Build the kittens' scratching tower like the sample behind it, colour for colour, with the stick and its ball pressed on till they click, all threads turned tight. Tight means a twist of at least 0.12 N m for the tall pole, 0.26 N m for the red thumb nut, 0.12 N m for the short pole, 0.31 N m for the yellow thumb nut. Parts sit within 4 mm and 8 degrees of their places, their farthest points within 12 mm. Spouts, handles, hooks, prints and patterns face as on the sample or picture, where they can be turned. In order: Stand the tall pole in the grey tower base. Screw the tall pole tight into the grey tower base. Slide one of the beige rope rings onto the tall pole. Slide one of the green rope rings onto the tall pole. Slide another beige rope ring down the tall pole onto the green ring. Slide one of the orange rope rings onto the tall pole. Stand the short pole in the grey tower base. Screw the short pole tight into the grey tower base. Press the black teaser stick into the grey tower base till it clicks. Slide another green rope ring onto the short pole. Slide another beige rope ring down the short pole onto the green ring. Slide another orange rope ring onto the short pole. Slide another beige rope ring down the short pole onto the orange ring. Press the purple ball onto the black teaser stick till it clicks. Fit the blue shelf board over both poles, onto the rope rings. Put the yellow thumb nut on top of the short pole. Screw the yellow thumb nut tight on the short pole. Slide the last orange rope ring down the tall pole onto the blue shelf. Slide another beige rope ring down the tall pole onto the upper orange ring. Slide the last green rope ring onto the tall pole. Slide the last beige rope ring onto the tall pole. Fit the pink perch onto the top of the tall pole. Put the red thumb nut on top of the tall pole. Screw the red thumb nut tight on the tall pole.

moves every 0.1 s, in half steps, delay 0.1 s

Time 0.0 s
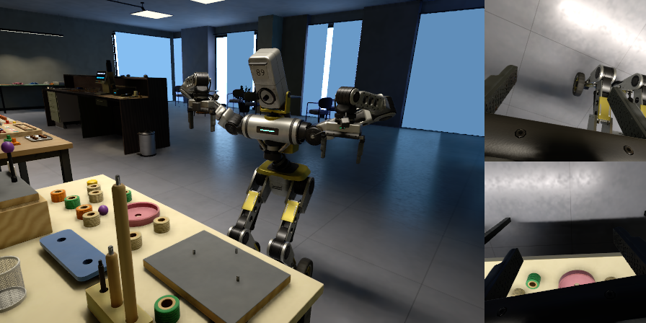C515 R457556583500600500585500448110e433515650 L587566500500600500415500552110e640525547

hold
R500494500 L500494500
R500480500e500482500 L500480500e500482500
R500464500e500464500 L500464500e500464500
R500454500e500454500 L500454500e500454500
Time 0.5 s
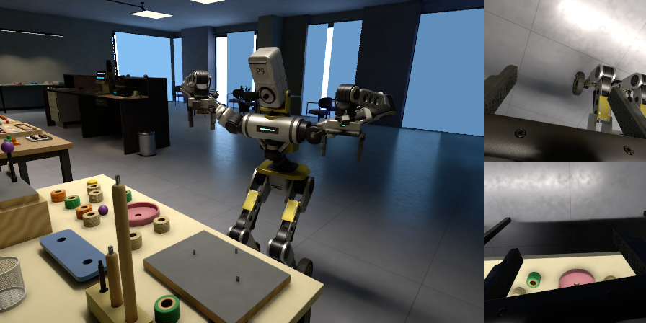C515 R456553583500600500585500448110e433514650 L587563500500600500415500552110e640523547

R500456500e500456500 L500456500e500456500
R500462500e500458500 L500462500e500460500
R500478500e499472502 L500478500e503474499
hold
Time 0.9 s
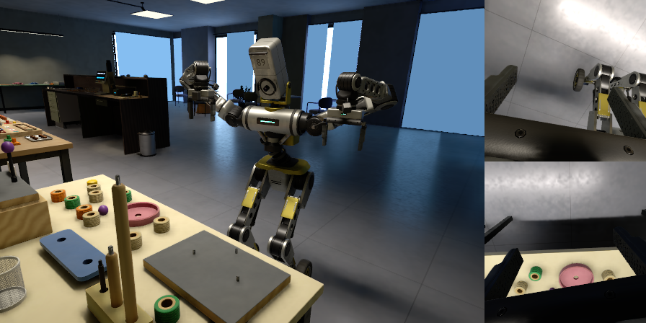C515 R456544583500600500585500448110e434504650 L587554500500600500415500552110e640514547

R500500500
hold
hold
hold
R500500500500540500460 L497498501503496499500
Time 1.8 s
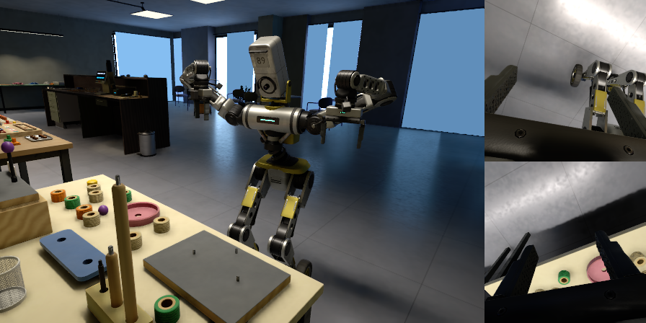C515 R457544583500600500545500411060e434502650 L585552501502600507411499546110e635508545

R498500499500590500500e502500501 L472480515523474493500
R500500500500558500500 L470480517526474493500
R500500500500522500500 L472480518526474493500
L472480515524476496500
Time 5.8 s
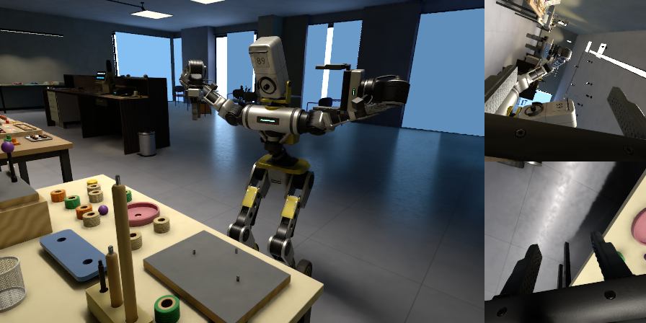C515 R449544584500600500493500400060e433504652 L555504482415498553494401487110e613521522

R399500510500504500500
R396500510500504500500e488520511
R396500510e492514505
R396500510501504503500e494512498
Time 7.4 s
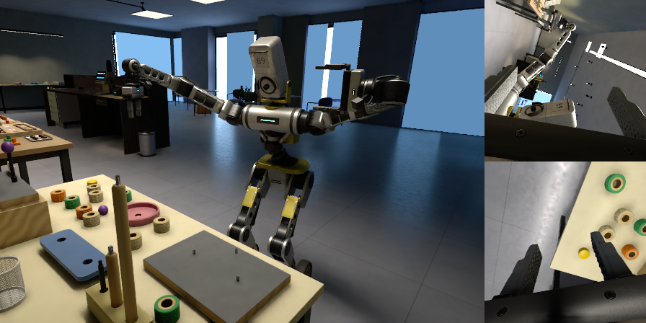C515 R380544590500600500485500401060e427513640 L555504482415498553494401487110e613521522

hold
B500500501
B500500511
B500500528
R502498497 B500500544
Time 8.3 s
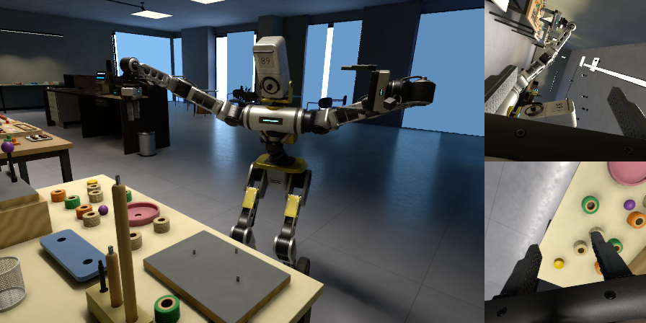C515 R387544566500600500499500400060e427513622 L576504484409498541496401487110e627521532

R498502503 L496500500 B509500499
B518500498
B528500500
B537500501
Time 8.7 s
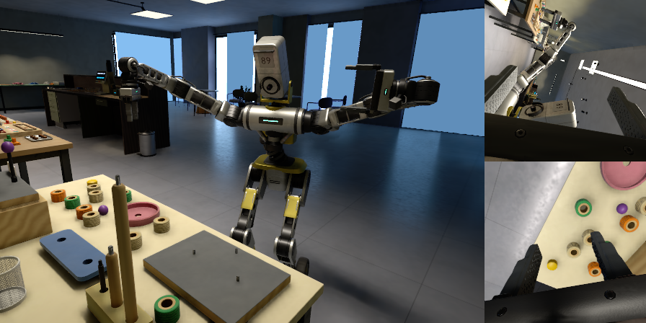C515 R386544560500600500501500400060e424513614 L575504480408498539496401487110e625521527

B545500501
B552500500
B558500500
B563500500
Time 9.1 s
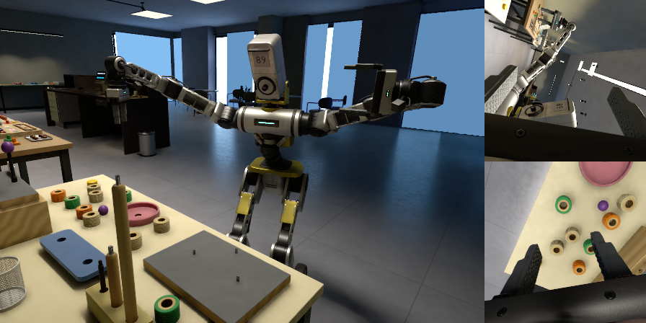C515 R378544541500600500501500400060e416513594 L568504461408498539496401487110e617521507

B566500501
B568500501
B569500500
B569500500
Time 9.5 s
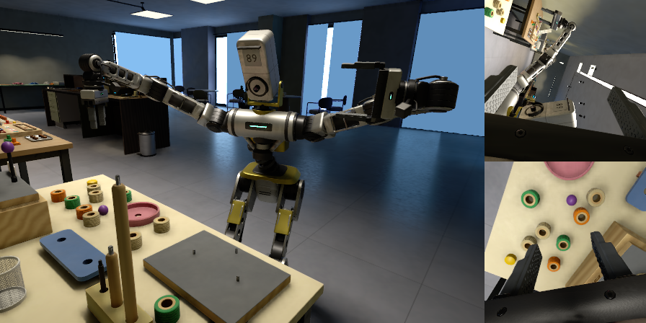C515 R369544517500600500501500400060e407513574 L558504438408498539496401487110e609521487

B567500500
B564500500
B560500500
B554500501
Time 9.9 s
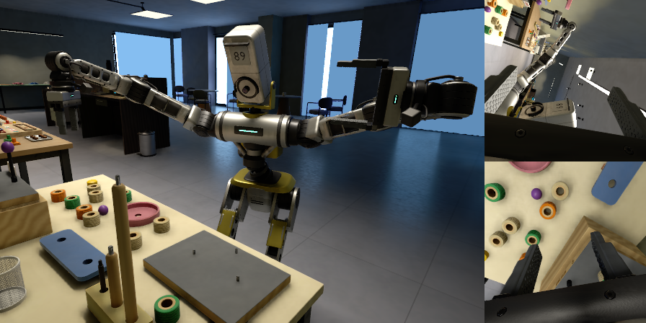C515 R358544490500600500501500400060e396513547 L547504411408498539496401487110e598521460

B547500501
B539500500
B531500500
B522500500
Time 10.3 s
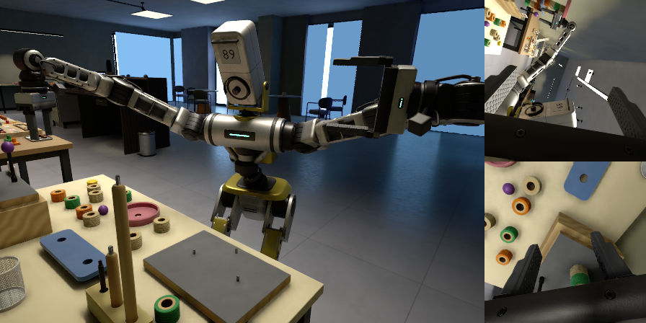C515 R350544471500600500501500400060e388513527 L539504391408498539496401487110e590521441

B513500500
L501498503 B504500502
B500500508
B499500519
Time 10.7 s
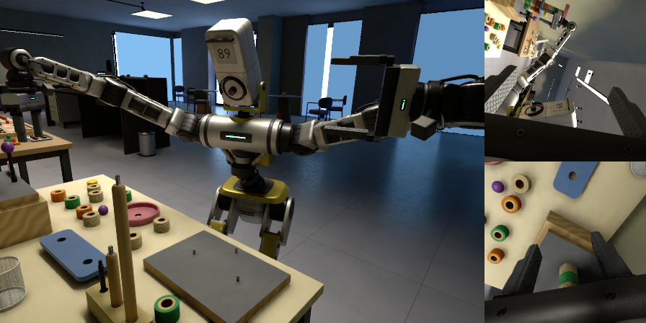C515 R347544464500600500501500400060e386513521 L537504385408498539496401487110e587521435

B500500531
R502500497 L503502499 B501500542
B501500551
R502500497 L503500499 B500500559
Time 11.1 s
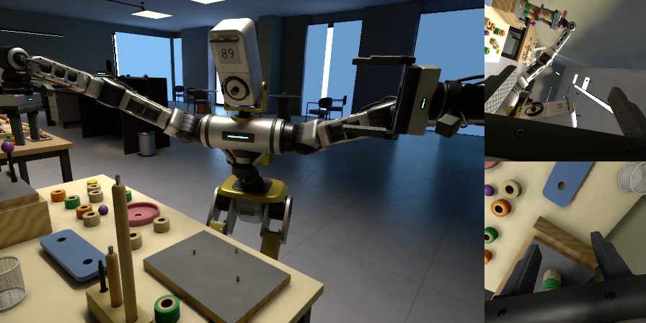C515 R353544451500600500510500400060e387513511 L549504389405498531497401486110e595521442

B500500566
L502500501 B500500572
B500500576
L502500501 B500500579
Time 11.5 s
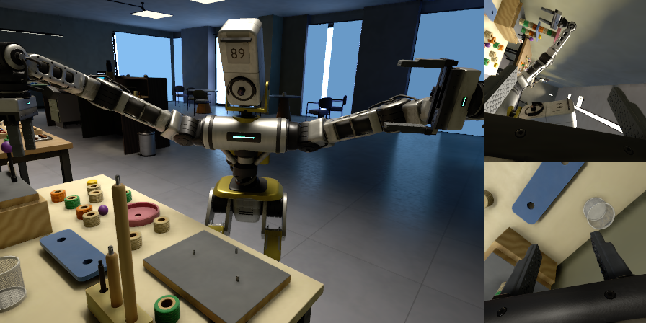C515 R371544423500600500529500404060e393513488 L575504400401498512500401486110e610521461

B500500579
B500500578
R500500500 B500500575
B500500571
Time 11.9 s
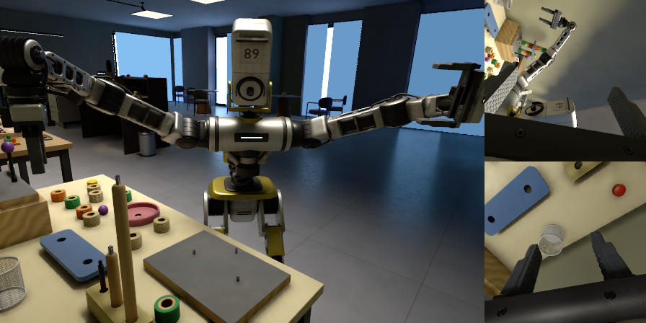C515 R400544394500600500551500414060e406513462 L604504420401498488503401487110e623521488

B500500565
B500500558
L498500499 B500500549
R497500501 B500500539
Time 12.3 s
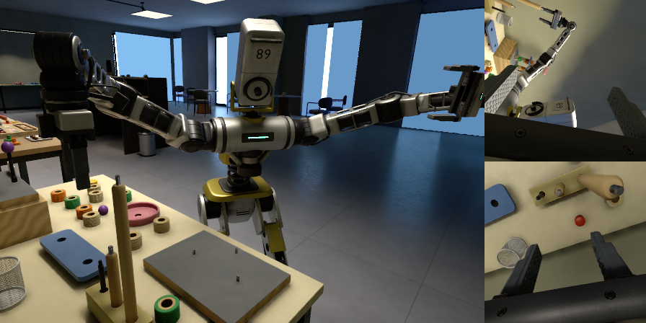C515 R429544376500600500567500426060e421513443 L624504442405498469506401488110e629521512

L497500498 B500500529
R497500501 B500500518
hold
R497500501 L498500499
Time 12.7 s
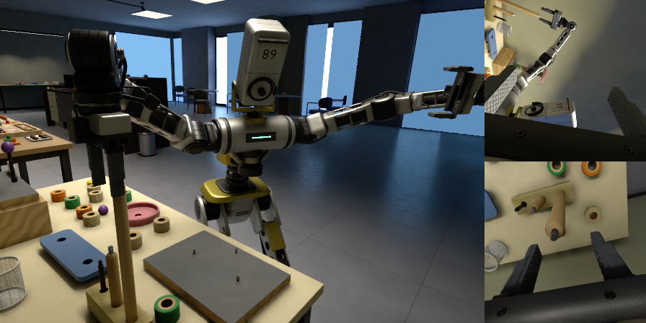C515 R443544369500600500573500432060e429513436 L631504453408498460507401488110e630521523

hold
hold
hold
R504510509
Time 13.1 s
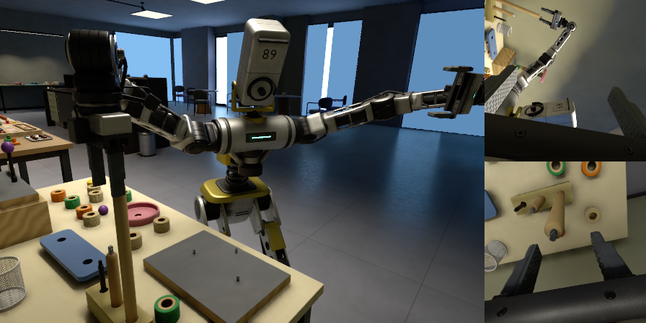C515 R443544370500600500573500432060e428513436 L631504453408498460507401488110e630521523

R505522518500502500500
R507534523
R508542521500502500500
R506538516
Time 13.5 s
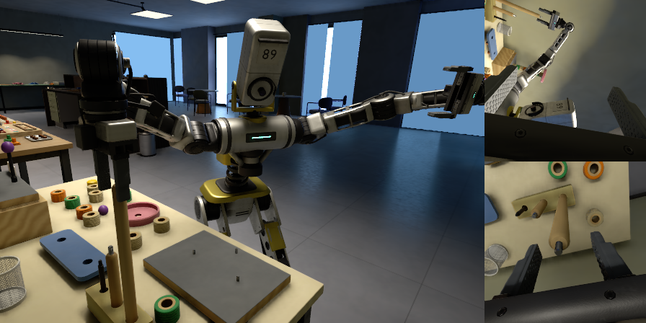C515 R444548373500600500573500432060e423515438 L631504453408498460507401488110e630521523

R503528507
R501514503
hold
hold
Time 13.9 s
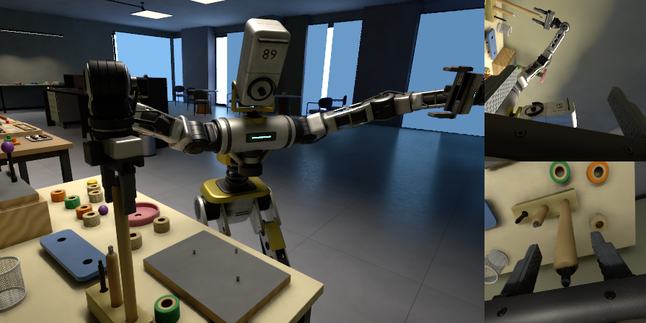C515 R445555375500600500572500431060e419517440 L631504453408498460507401488110e630521523

R501500498500500500460
R501500498500500500460
R500500500500500500460
R500500500500500500473
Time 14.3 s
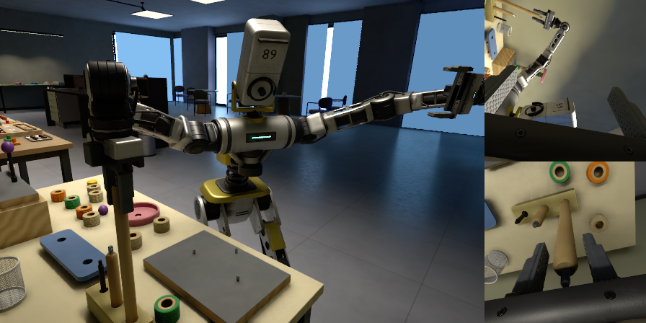C515 R445555375500600500572500431028e419517440 L631504453408498460507401488110e630521523

hold
hold
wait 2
R500486500
R500472500
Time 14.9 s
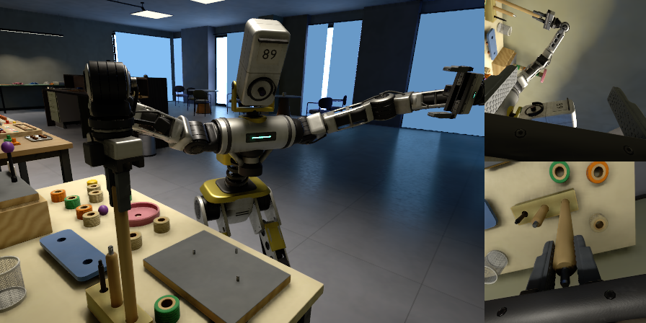C515 R445555375500600500572500431022e419517440 L631504453408498460507401488110e630521523

R502452501
R502440504
R512444510500496500500
R527456522500488500500
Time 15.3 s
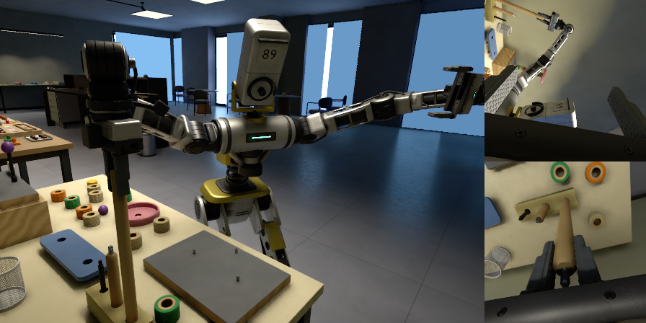C515 R445546375500600500572500431022e422514439 L631504453408498460507401488110e630521523

R553476540500480500500e496484514
R574494559500472500500e487490518
R586504566500468500500e487494513
R588506567501468498500e495494508
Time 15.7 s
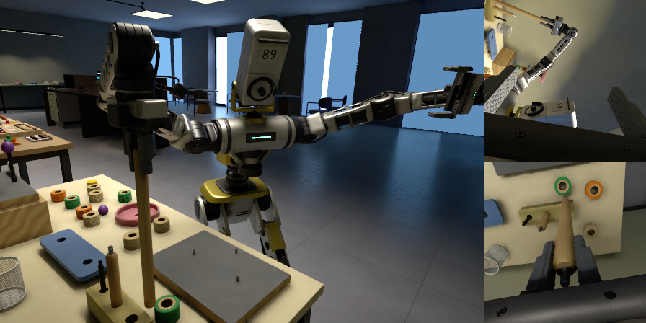C515 R455540383499600500581500442022e422511442 L631504453408498460507401488110e630521523

R587506569501468498500e502492504
R587506569501468498500e512488500
R588504567500468500500
R584504565500468500500
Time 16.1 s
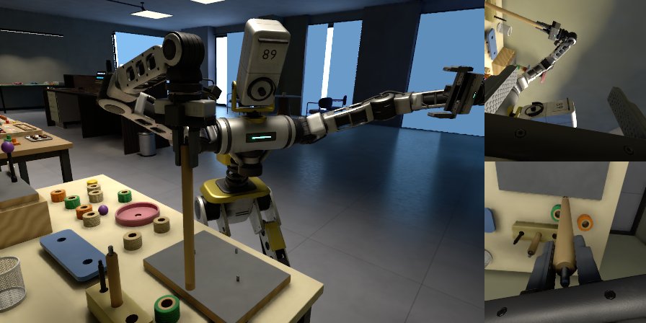C515 R474541398500600500593500463022e422509443 L631504453408498460507401488110e630521523

R572506558503472499500
R558504546503478499500
R540502530501486498500
R526502519500492500500e511488502
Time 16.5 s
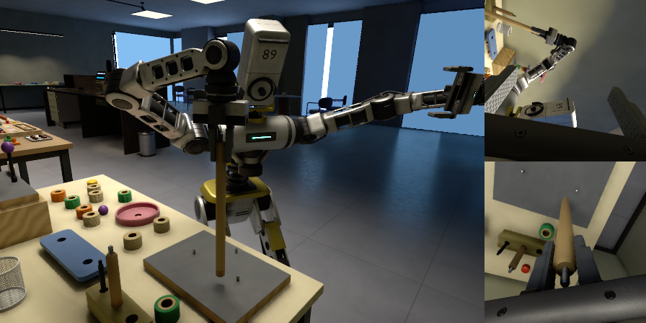C515 R489542410499600500599501483022e428506441 L631504453408498460507401488110e630521523

R512502507500496500500
hold
hold
hold
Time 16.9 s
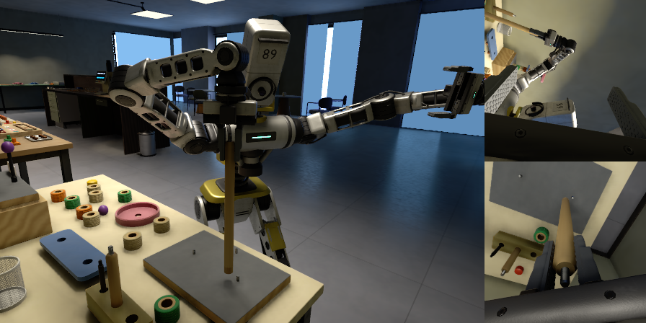C515 R493542412500600500599500487022e429504441 L631504453408498460507401488110e630521523

hold
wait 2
R512500500
R523500501
R529502499
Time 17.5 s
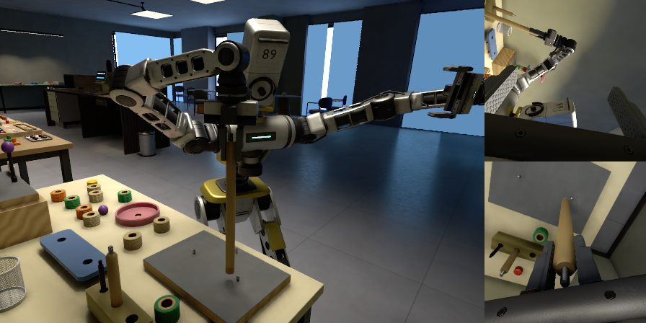C515 R495542412500600500599500487022e431504441 L631504453408498460507401488110e630521523

R526506500
R516510501
R507510500
R500506500
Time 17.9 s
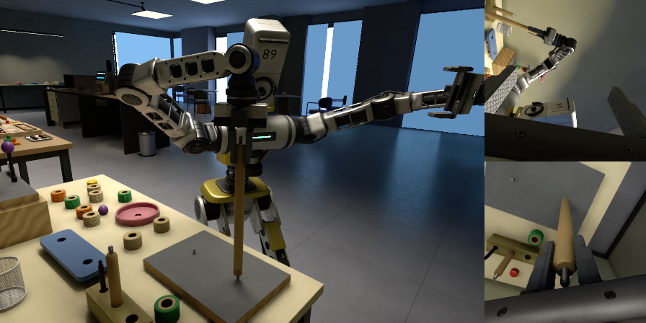C515 R499544412500600500599500487022e434503440 L631504453408498460507401488110e630521523

hold
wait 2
R501500498
R501502498
R500504500
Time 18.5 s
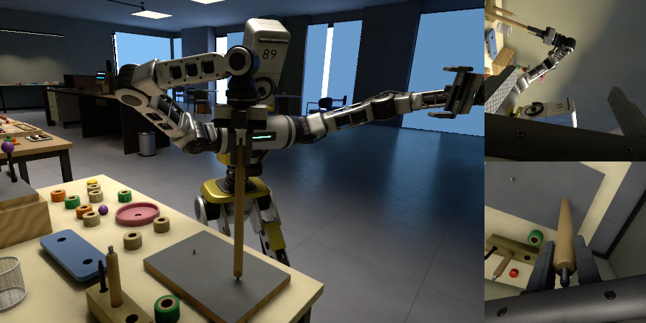C515 R499545412500600500599500487022e434504439 L631504453408498460507401488110e630521523

R500506500
R500506500
R500506500
hold
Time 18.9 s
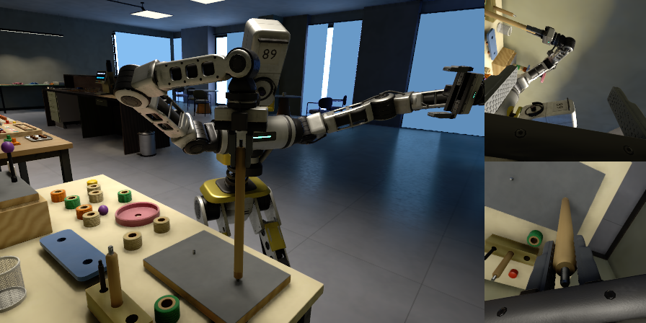C515 R499546412500600500599500487022e434504439 L631504453408498460507401488110e630521523

hold
hold
R498504499
R498508499
R499510497
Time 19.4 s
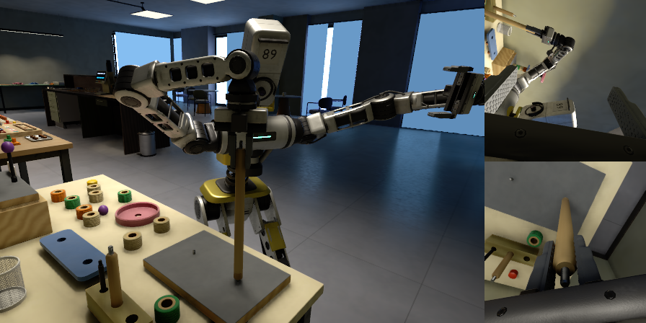C515 R499546412500600500599500487022e433504439 L631504453408498460507401488110e630521523

R499510497500506500500
R500506500500542500500e500492507
R500506500500582500500
R500506500500602500500e500482514
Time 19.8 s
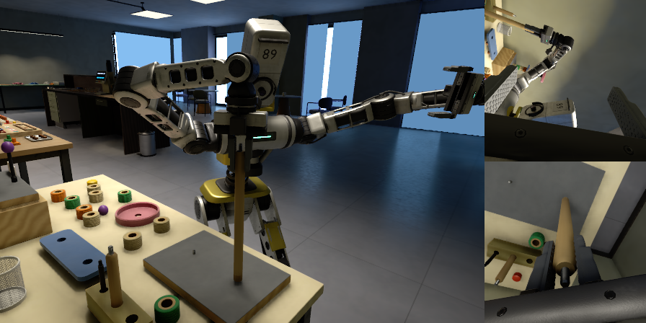C515 R499548412500600500597500474022e433504439 L631504453408498460507401488110e630521523

R498506499500606500500
R500506500500606500500
R500506500500606500500
R500504500500606500500e500496504
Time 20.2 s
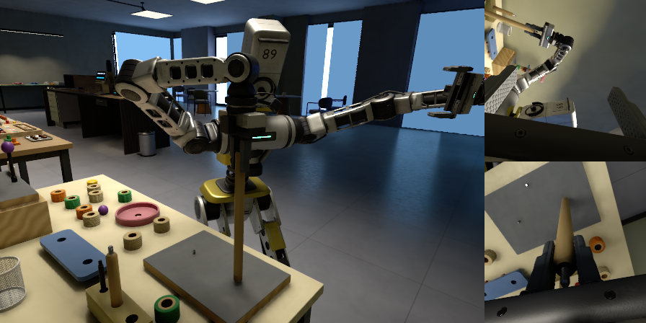C515 R499548412500600500552500415022e434501442 L631504453408498460507401488110e630521523

R498504499500606500500e497504498
R498504499500606500500
R500504500500606500500e498502499
R500504500500606500500
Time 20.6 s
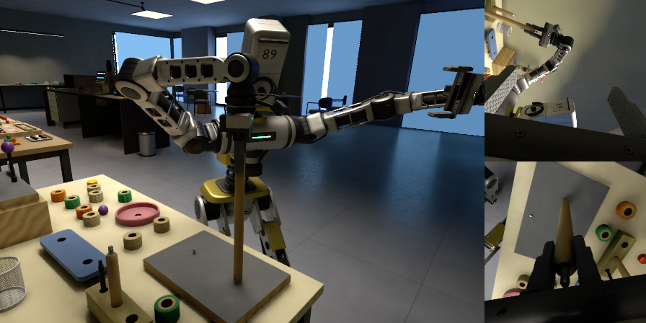C515 R499548412500600500478500403022e434500443 L631504453408498460507401488110e630521523

R498504499500606500500e498504499
R500504500500606500500
R498504499500606500500e498502499
R500504500500606500500e496506495
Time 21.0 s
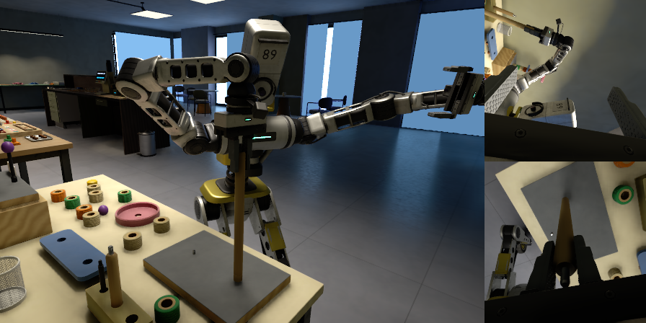C515 R499548412500600500411500455022e434500443 L631504453408498460507401488110e630521523

R500504500500606500500
R498504499500606500500e497504498
R500504500500606500500
R498504499500606500500e498504499
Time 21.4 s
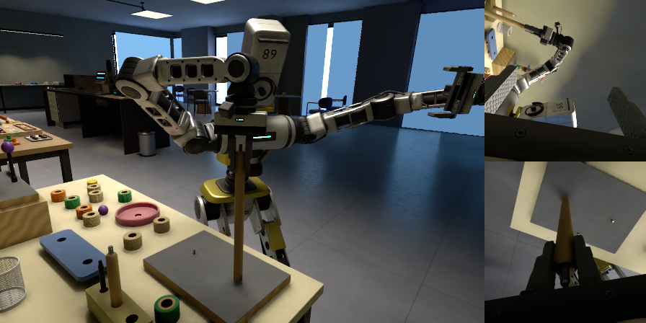C515 R499548412500600500402500521022e434500443 L631504453408498460507401488110e630521523

R500504500500606500500
R498504499501606498500e497504498
R498504499500606500500
R500504500500606500500
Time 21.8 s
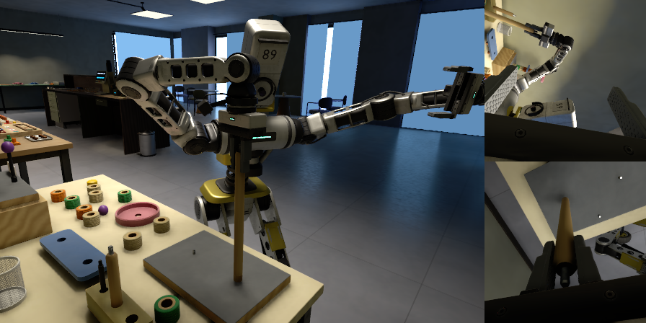C515 R499548412500600500445500584022e434500443 L631504453408498460507401488110e630521523

R500504500500598500500
R500504500500562500500
hold
R498504499500504500500
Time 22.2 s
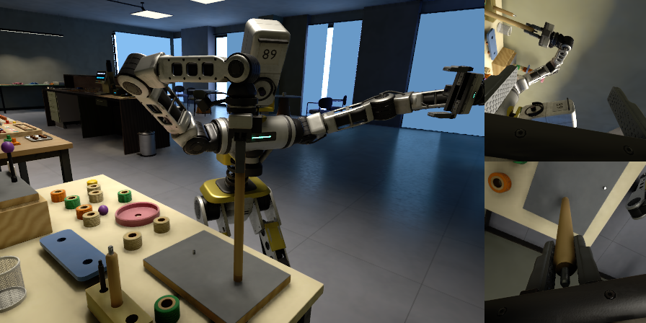C515 R499548412500600500508500600022e435497445 L631504453408498460507401488110e630521523

hold
R500504500500500500511
R500502500
R500498500500492500500
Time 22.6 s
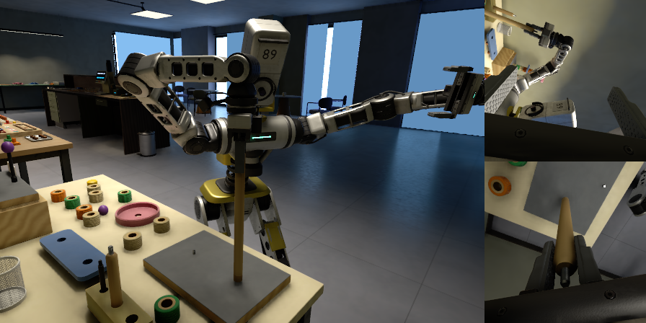C515 R499548412500600500509500600033e435497445 L631504453408498460507401488110e630521523

R501496503500454500500
R502498501500414500500
R500502500500394500500
R500502500500392500500
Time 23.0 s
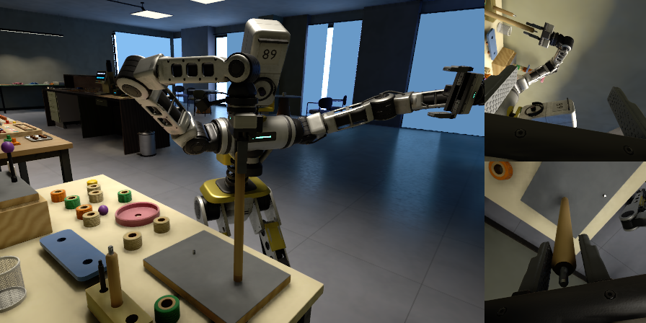C515 R499548412500600500467500594033e434501442 L631504453408498460507401488110e630521523

R500500500500392500500
R500500500500390500500
R498500499500390500500
R498500499500390500500e496516491
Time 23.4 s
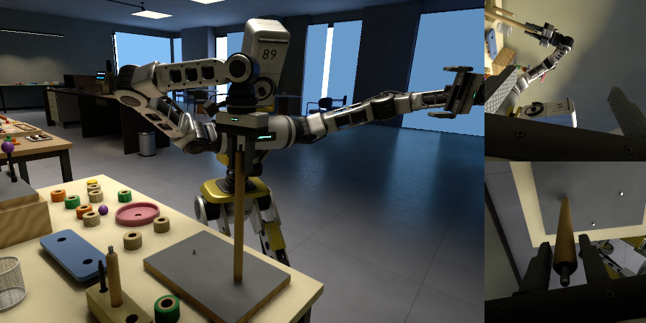C515 R499548412500600500413500550033e433505439 L631504453408498460507401488110e630521523

R500500500500390500500
R502500501500390500500
R500500500500392500500
R500500500500392500500e498514492
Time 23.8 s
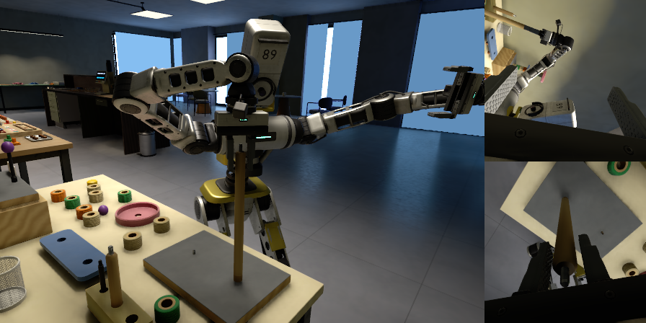C515 R499548412500600500404500471033e433509436 L631504453408498460507401488110e630521523

R500500500500390500500
R500500500500390500500
R500502500500390500500
R500500500500390500500e500512493
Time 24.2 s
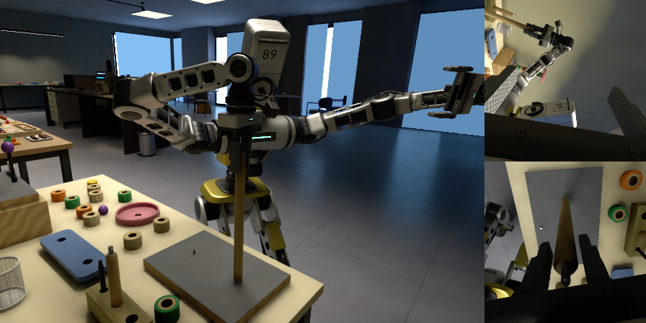C515 R499548412500600500464500407033e433513433 L631504453408498460507401488110e630521523

R500500500500390500500
R500500500500390500500
R500500500500390500500e502512494
R500500500500392500500e499498502
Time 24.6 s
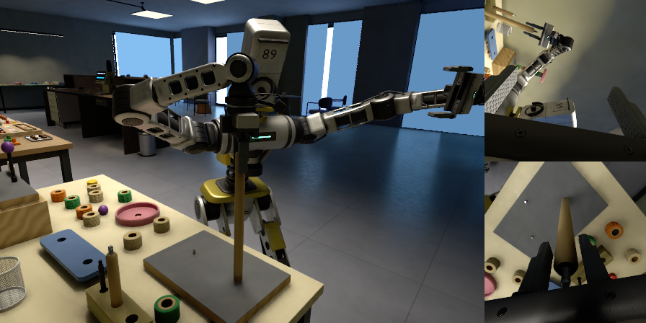C515 R499548412500600500534500406033e433516432 L631504453408498460507401488110e630521523

R500500500500392500500
R500500500500390500500e501500498
R500502500500390500500e501494503
R500500500500390500500
